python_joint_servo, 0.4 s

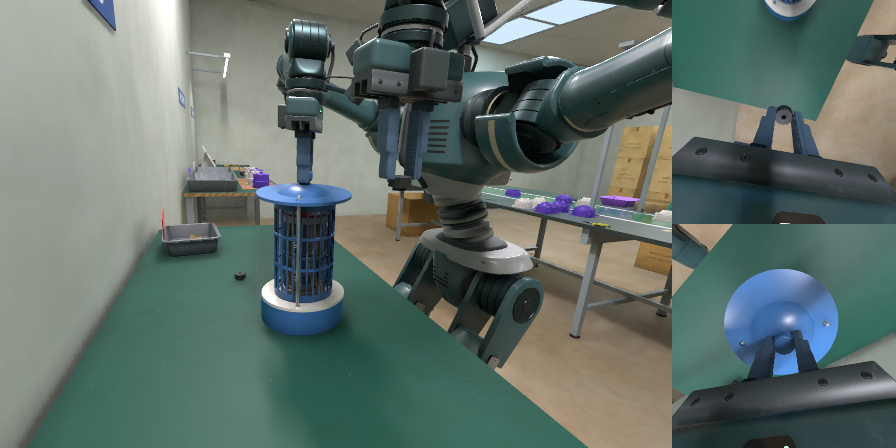R joints 108 2 -93 86 -72 89 -73, 401 74 269, 0 0 -100, 40 92 0, 27. L joints 121 71 -99 120 109 -103 142, 353 305 298, 0 0 -100, -100 -3 0, 23. Torso joints 404. Base. Camera 552 623 320, -35 -91 -24, -94 35 4
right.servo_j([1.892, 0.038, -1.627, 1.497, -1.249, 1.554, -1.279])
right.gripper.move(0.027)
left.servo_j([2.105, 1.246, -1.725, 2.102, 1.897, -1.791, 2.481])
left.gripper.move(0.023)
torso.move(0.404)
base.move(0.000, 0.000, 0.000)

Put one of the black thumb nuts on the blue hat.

right.servo_j([1.877, 0.038, -1.639, 1.504, -1.263, 1.539, -1.275])
right.gripper.move(0.038)
left.servo_j([2.104, 1.246, -1.725, 2.101, 1.896, -1.790, 2.480])
left.gripper.move(0.000)
